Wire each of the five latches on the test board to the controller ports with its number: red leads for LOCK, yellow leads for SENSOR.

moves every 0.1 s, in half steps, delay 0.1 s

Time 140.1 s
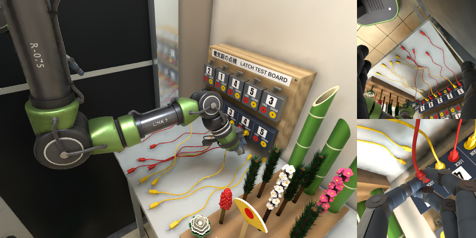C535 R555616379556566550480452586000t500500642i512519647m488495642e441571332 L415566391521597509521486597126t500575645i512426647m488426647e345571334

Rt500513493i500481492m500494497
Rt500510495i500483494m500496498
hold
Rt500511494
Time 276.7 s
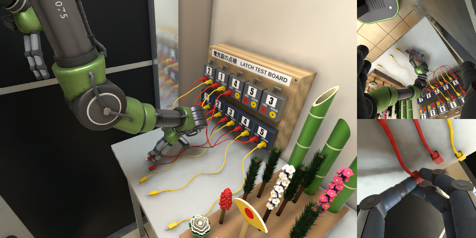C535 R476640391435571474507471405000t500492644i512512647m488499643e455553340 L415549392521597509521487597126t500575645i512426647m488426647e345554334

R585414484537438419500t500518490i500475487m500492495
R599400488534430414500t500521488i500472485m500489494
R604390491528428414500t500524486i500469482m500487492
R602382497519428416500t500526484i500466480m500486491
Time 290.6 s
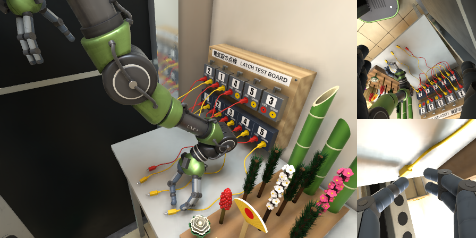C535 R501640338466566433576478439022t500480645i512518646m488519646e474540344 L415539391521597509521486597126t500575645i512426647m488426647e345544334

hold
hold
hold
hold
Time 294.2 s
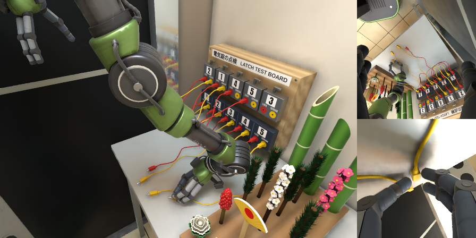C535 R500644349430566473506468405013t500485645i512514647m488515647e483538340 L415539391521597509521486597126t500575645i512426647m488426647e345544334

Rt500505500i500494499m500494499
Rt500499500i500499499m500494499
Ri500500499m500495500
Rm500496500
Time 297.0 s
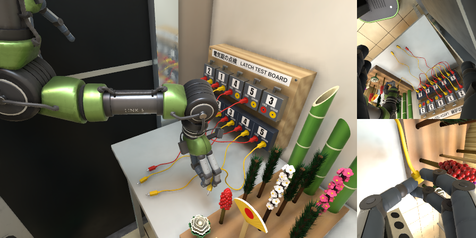C535 R523606336543583464550445433000t500493642i512512646m488496641e422539332 L415539391521597509521486597126t500575645i512426647m488426647e345544334

R548366538460394456500
R543380555455392459500
R534396572452390464500
R529414585450390470500
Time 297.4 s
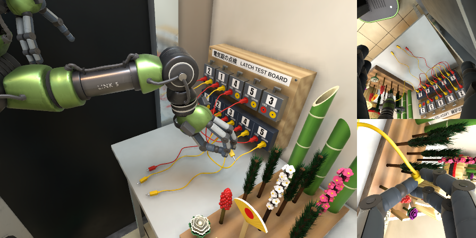C535 R531585342576563484560423479000t500493642i512512646m488496641e415537328 L415539391521597509521486597126t500575645i512426647m488426647e345544334

R522434595447392475500t500523486i500469483m500488493
R516456602444394478500t500518490i500473486m500492495
R511478603438394483500t500513494i500477489m500496498
R509500602435396486500t500508497i500481491m500499499
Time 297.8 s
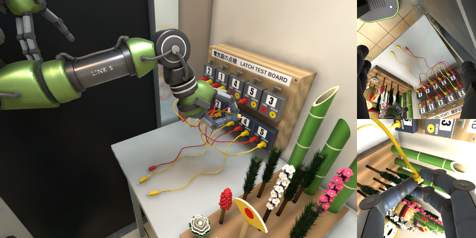C535 R536572362583550526534418547000t500493643i512512646m488496641e418537321 L415539391521597509521486597126t500575645i512426647m488426647e345544334

R511526596434402490500
R516546587437412495500m500498499
R527552574449434496500t500511495
R540552559465456499500t500513493i500479490m500495497
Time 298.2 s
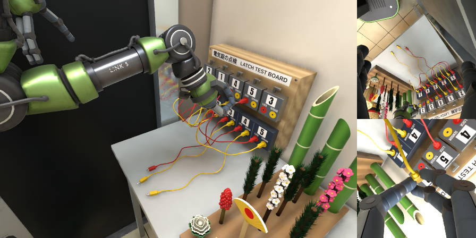C535 R538577379563561548491444582000t500492644i512512646m488498642e429541323 L415539391521597509521486597126t500575645i512426647m488426647e345544334

R547546546t500510496i500482492m500497499
R552540537494492500500t500511495i500481491
R555534534t500514493i500478489m500494497
R550528528t500517491i500476488m500492495
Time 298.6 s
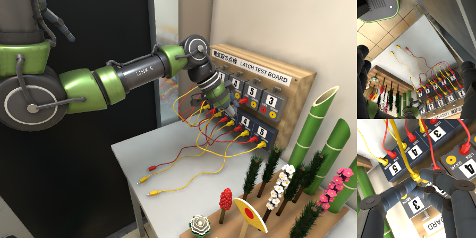C535 R546585388557566549479454586000t500492644i512512646m488498642e440543329 L415539391521597509521486597126t500575645i512426647m488426647e345544334

R533518517t500512495i500480491m500496498
Rt500513494i500479490m500496498
Rt500510496i500481491m500498499
hold
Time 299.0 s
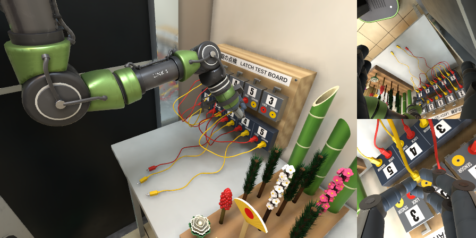C535 R552588391557566549479454586000t500491644i512512646m488497642e444544332 L415539392521597509521486597126t500575645i512426647m488426647e345544334

hold
hold
hold
R512496503500492500500
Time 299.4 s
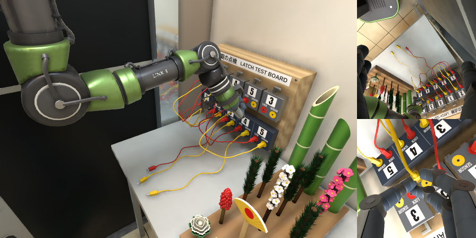C535 R552588391557566549479454586000t500491644i512511646m488497642e444544332 L415539391521597509521486597126t500575645i512426647m488426647e345544334

R525494509501484498500
R534494513501482498500
R531496515502486499500
R523498513
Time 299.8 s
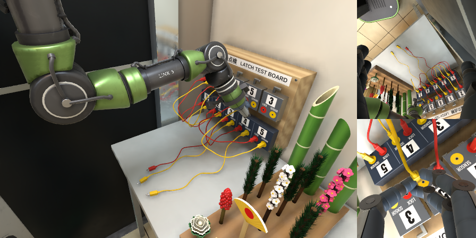C535 R556588393553565554472454584000t500491644i512511646m488497642e446544334 L415539391521597509521486597126t500575645i512426647m488426647e345544334

R516496509
R509498505
R507496504
R505498504
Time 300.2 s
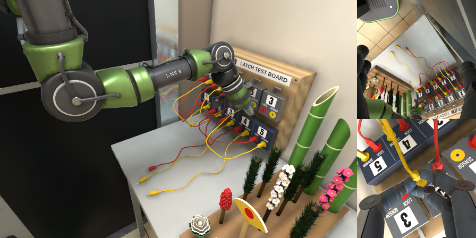C535 R559588395552565555470453583000t500491644i512511646m488497642e450544336 L415539391521597509521486597126t500575645i512426647m488426647e345544334

R507498504
R511500505
R516500509
R523500513
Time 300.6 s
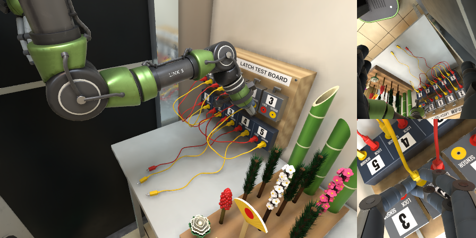C535 R561588396552565555471453583000t500491644i512511646m488497642e452544337 L415539391521597509521486597126t500575645i512426647m488426647e345544334

R530500519t500514493i500479490m500495497
R525500515t500518490i500477488m500493495
Rt500521488i500475487m500490494
R514498508501500498500t500526484i500475488m500488493
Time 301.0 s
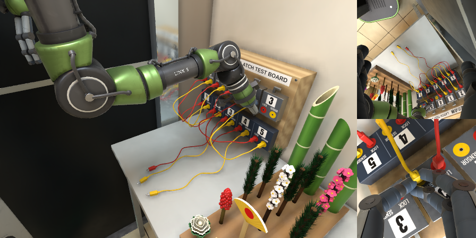C535 R563588398552566555471453583000t500492643i512511646m488496641e455544339 L414538391521597509521486597126t500575645i512426647m488426647e345544334

Rt500529481i500472486m500486491
Rt500529480i500471485m500486491
Ri500470484
Rt500528481
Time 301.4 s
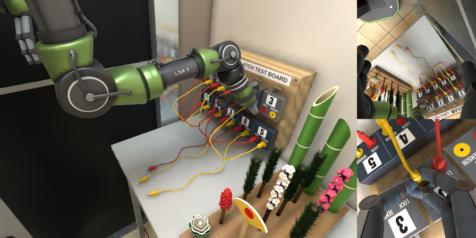C535 R564588398552566555470453583000t500493642i512512646m488494640e455544339 L414538391521597509521486597126t500575645i512426647m488426647e345544334

hold
R505496504
R496494499
R493492496
R494494498t500524485i500473486m500489492
R496494499t500510495i500488495m500495497
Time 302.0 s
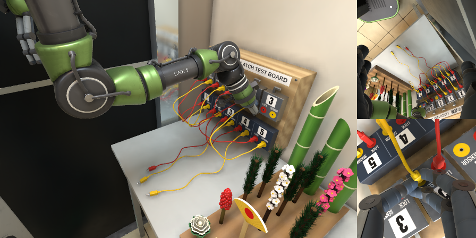C535 R563588397552565555470453583000t500493642i512512646m488494641e454544338 L415539391521597509521486597126t500575645i512426647m488426647e345544334

R498494501t500499500i500501500m500501500
Rt500498500i500502500m500502500
R499496502t500498500i500503500m500503500
Rt500498499i500504499m500504500
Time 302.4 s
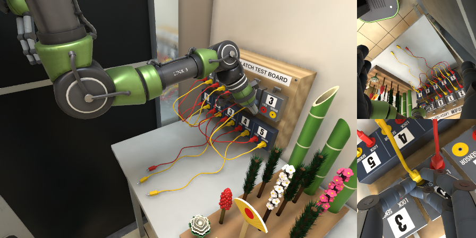C535 R563588398552565555470453583000t500490643i512514647m488496641e454544338 L415539391521597509521486597126t500575645i512426647m488426647e345544334

Rt500496501i500504500m500514504
Rt500495502i500502500m500516505
Rt500495502m500515504
Rt500496502m500516505
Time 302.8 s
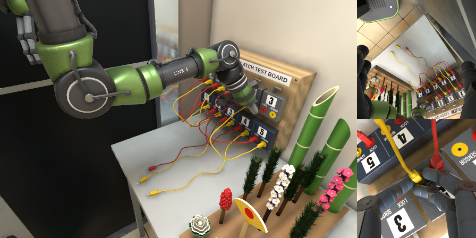C535 R563588398552565555470453583007t500486644i512517646m488503642e454544338 L415539391521597509521486597126t500575645i512426647m488426647e345544334

Rm500517505
Rm500518506
Rt500499500m500518506
Rm500518506
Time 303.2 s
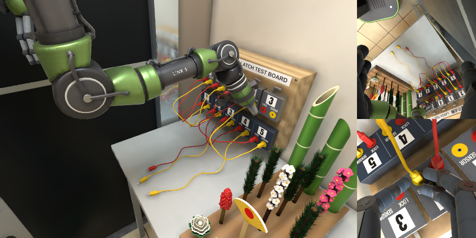C535 R563588397552565555470453583015t500482645i512517646m488511643e454544338 L415538391521597509521486597126t500575645i512426647m488426647e345544334

Rm500519506
Rm500519505
Rm500520505
Rm500520505
R498500506499504498500m500521505
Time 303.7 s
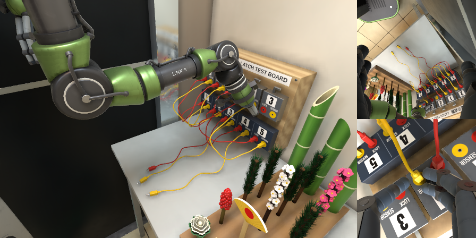C535 R562588397552565555471453583017t500482645i512517646m488514645e454544338 L415538391521597509521486597126t500575645i512426647m488426647e345544334

R495500505495510496500
R489502503491514495500m500520505
R487504501491516495500
R492504500493512496500m500514504
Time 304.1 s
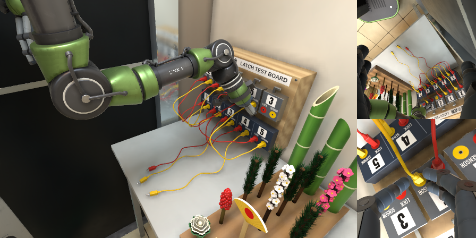C535 R561588397556566550474457586022t500482645i512517646m488523648e453544338 L415538391521597509521486597126t500575645i512426647m488426647e345544334

Rm500509502
Rm500505501
Rm500503501
Rm500501501
R500500500m500499500
R501502498m500497500
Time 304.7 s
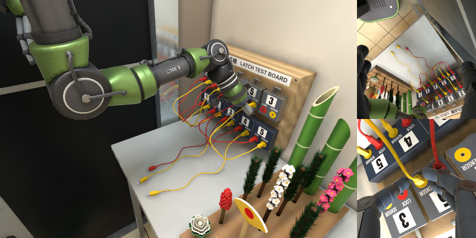C535 R560588397559566546477459588024t500482645i512517646m488527649e452544337 L415539391521597509521486597126t500575645i512426647m488426647e345544334

R500502494498502501500t500502500i500498500m500493499
Rt500505500i500496500m500488498
R498500493i500495500m500488497
R497500495t500505500i500495500m500490498
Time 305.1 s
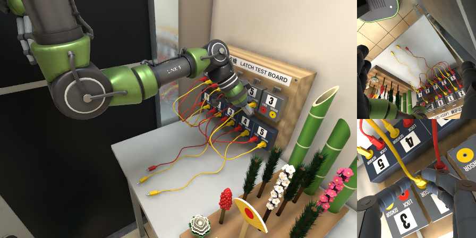C535 R560589396559567545478460589015t500484645i512515646m488519648e452544337 L415539392521597509521487597126t500575645i512426647m488426647e345544334

R497502497t500505500i500495500m500493499
Rt500505500i500495500m500498499
Rt500505500i500495500
Rt500499500i500495500
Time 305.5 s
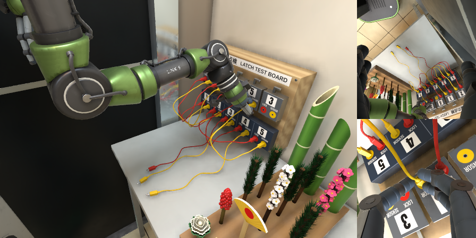C535 R560589396559567545478460589006t500490646i512509647m488516647e452544337 L415539391521597509521486597126t500575645i512426647m488426647e345544334

Rt500502499i500499499m500496498
Rt500506497i500497498m500492497
Rt500507497i500496498
Rt500506498i500497499m500493498
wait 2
R501498498
R504498501
R510498503
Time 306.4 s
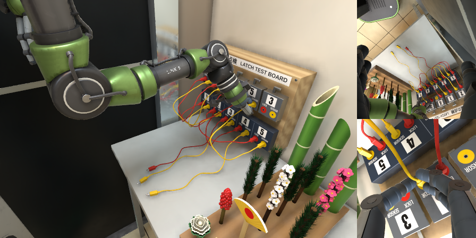C535 R560589396559567545478460589004t500491645i512508646m488516647e452544337 L415539391521597509521486597126t500575645i512426647m488426647e345544334

R515498506
R518496509
R522496510
R525496513
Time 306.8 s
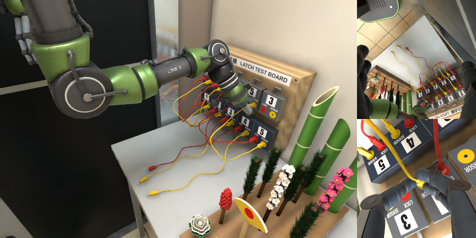C535 R560589396559568545478460589004t500491645i512507646m488516647e453544338 L414538391521597509521486597126t500575645i512426647m488426647e345544334

R527496514
hold
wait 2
R515498506
R506500502t500506498
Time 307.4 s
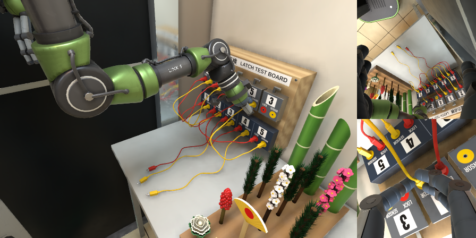C535 R560589397558568544478460589004t500490645i512506645m488515647e454544339 L414538391521597509521486597126t500575645i512426647m488426647e345544334

R504500501t500502499i500501500m500496499
Rt500496500i500507501m500499499
Rt500492500i500510501m500502499
Rt500491501i500511502
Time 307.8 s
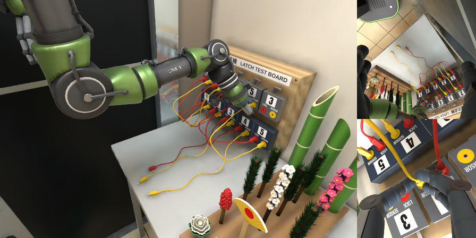C535 R560589396559567545478460589007t500488645i512508645m488516647e453544338 L415539391521597509521486597126t500575645i512426647m488426647e346544334

Ri500510501m500502500
Ri500504500
Rt500499500
Ri500503501
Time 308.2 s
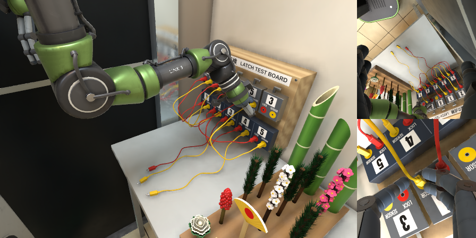C535 R561589397559567545478460589019t500481646i512516646m488517646e454544338 L415539392521597509521487597126t500575645i512426647m488426647e346544334

hold
Rt500501500
hold
hold
R491494495
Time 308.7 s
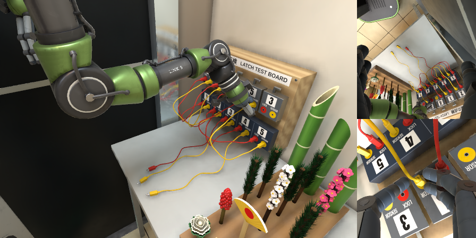C535 R561589397559567545478460589019t500482646i512517646m488517646e453544338 L415539391521597509521486597126t500575645i512426647m488426647e345544334

R482488489t500498500i500504501m500502500
R470474481i500504501
R459458476502502499500i500501500m500501500
R449438474513508499500i500499500
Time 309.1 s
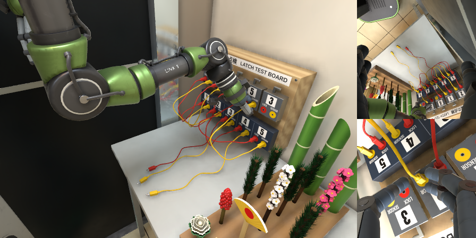C535 R558587395559567545478460589023t500480646i512521647m488519646e451544337 L415539392521597509521487597126t500575645i512426647m488426647e345544334

R443424474528518497500
R441414482552536500500
R443412489574554502500
R446422492589568508500
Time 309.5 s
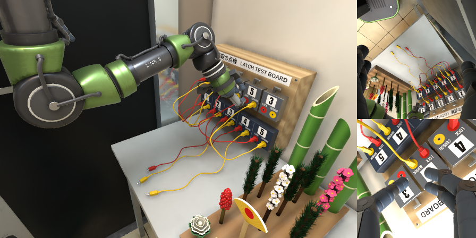C535 R548571391569554549494437578023t500480646i512519647m488519646e439543328 L415539391521597509521486597126t500575645i512426647m488426647e345544334

R449442488593576517500
R449472482590582527500
R449504476583586537500
R445540473574588547500
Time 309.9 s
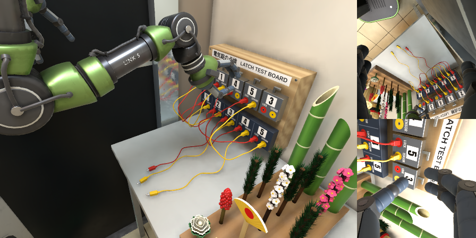C535 R540564389583541539528410535023t500480646i512519647m488519646e432541322 L415539391521597509521486597126t500575645i512426647m488426647e345544334

R441570472565590557500
R435600474555590565500
R430618477543588570500
R424630481532586571500
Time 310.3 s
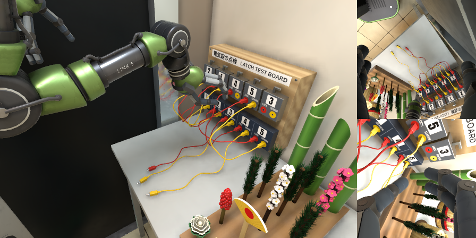C535 R529578384579560512561424476023t500480646i512519647m488519646e429540319 L415539391521597509521486597126t500575645i512426647m488426647e345544334

R421634487522582572500
R416636489511580574500
R411632492502576575500
R405628497493576577500
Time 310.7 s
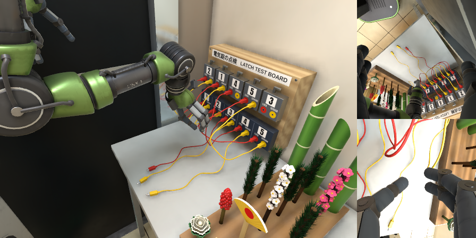C535 R513605381540590485562461432023t500480646i512519647m488519646e434542323 L415539391521597509521486597126t500575645i512426647m488426647e345544334

R402624502487576579500
R398614507477576583500
R400602510468576587500
R408584512463568583500
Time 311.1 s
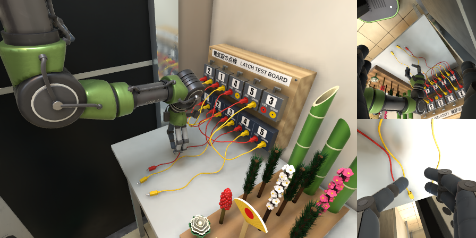C535 R494627382482593468540477411023t500480646i512519647m488519646e447544333 L415539391521597509521486597126t500575645i512426647m488426647e345544334

R420570513460560576500
R436560507468544558500
R452552499479528538500
R469536493489512518500
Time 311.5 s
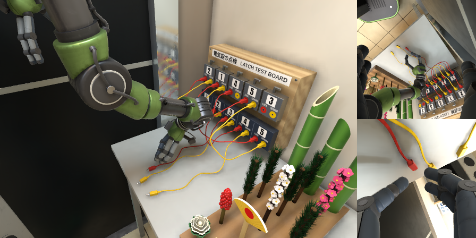C535 R481638383439569462523469408023t500480646i512519647m488519646e463542346 L415539392521597509521487597126t500575645i512426647m488426647e345544334

hold
R493504496500500500500
hold
hold
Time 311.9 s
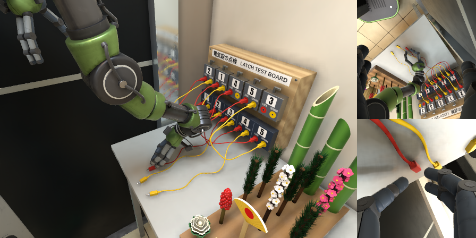C535 R479640383436567462522468408023t500480646i512519647m488519646e465542347 L415539391521597509521486597126t500575645i512426647m488426647e345544334

R494508492t500501500i500499500
R489516489500502500500t500504500i500496500m500497500
R489522489t500507498i500494498m500495499
R491522494t500503500i500496500m500497500
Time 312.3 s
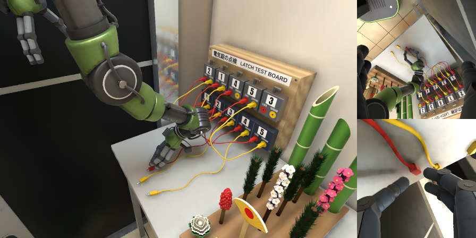C535 R478642382436567462521468408016t500483645i512516647m488517646e466542347 L415539392521597509521487597126t500575645i512426647m488426647e345544334

R497516497t500505500i500495500m500496500
R499510498m500496501
R499504498t500504500i500495500m500496500
Ri500494500m500495500
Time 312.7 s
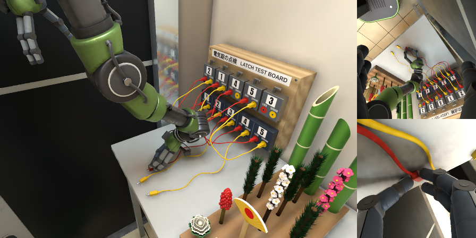C535 R477645382436567463521469407008t500488645i512513647m488513647e468541349 L415539392521597509521486597126t500575645i512426647m488426647e345544334

Rt500499501i500499500m500495500
Rt500499500m500495500
Rm500495500
Rt500509496i500491496m500494497
